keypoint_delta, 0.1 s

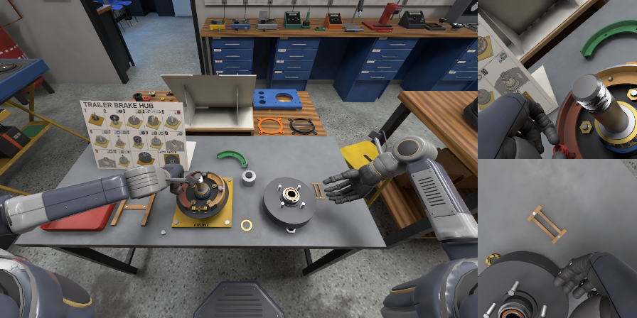R 299 526 320, -90 43 -5, 43 90 8, 64, tips 15 8 124, 21 86 126, 4 86 125, -12 86 122, -28 89 109. L -210 567 346, 0 100 0, -1 0 -100, 3, tips 18 -34 106, 18 -58 108, 7 -44 66, -10 -41 59, -22 -40 53. Base. Head 0 50. Camera 678, 0 77 64, 100 0 0

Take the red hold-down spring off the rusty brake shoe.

R500500500498496500502505500t500500500i500500500m500500500r500500500l500500500 L500491500500500505500500496t500498499i500503499m500500502r500499501l500500500 B500500500
